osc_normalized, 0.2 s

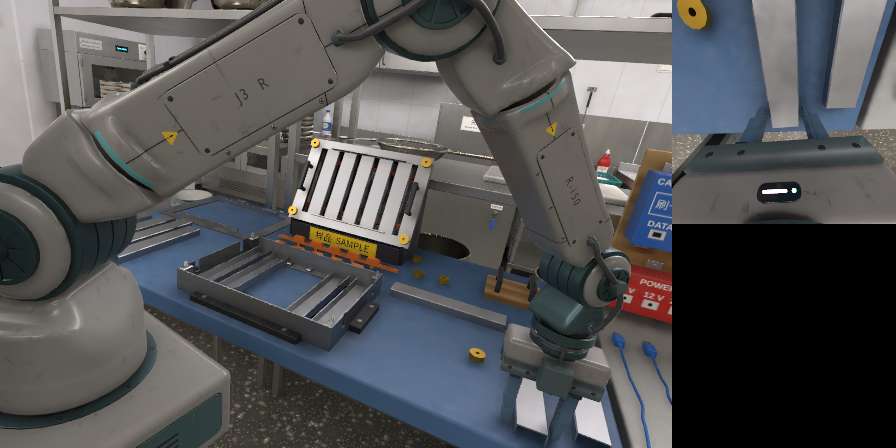R 437 -414 836, 1 0 -100, 22 -98 0, 50. Base. Camera -63 -400 1221, 79 53 -32, 58 -81 11

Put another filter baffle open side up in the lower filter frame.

[0.000, 0.000, 0.000, 0.000, 0.000, 0.000, 0.14, 0.000, 0.000, 0.000]
